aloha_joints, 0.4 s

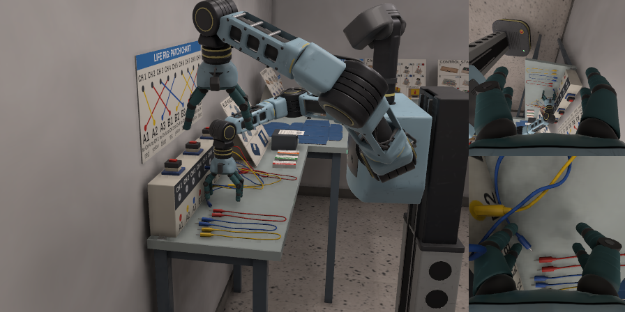R joints 89 49 -100 95 88 -80 -128, 499 -231 35, 0 -1 -100, -99 10 0, 86, tips 19 -51 131, 19 52 131, -19 52 131, -19 -51 132. L joints 151 49 -123 82 -45 105 36, 439 273 404, 2 -20 -98, 100 8 0, 112, tips 19 66 131, 19 -66 131, -19 -66 131, -19 66 131. Torso joints 696. Base. Camera 289 1290 638, 11 -95 -29, -99 -11 -1
[2.644, 0.856, -2.143, 1.426, -0.787, 1.841, 0.623, 1.00, 0.019, 0.066, 0.131, 0.019, -0.066, 0.131, -0.019, -0.066, 0.131, -0.019, 0.066, 0.131, 1.546, 0.856, -1.741, 1.659, 1.531, -1.393, -2.230, 0.77, 0.019, -0.051, 0.131, 0.019, 0.052, 0.131, -0.019, 0.052, 0.131, -0.019, -0.051, 0.132, 0.696, 0.000, 0.000, 0.000]

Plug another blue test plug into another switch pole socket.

[2.644, 0.856, -2.143, 1.426, -0.786, 1.841, 0.624, 1.00, 0.019, 0.066, 0.131, 0.019, -0.066, 0.131, -0.019, -0.066, 0.131, -0.019, 0.066, 0.131, 1.537, 0.788, -1.730, 1.646, 1.536, -1.409, -2.185, 0.90, 0.018, -0.058, 0.131, 0.019, 0.058, 0.131, -0.019, 0.058, 0.131, -0.019, -0.058, 0.131, 0.696, 0.000, 0.000, 0.000]
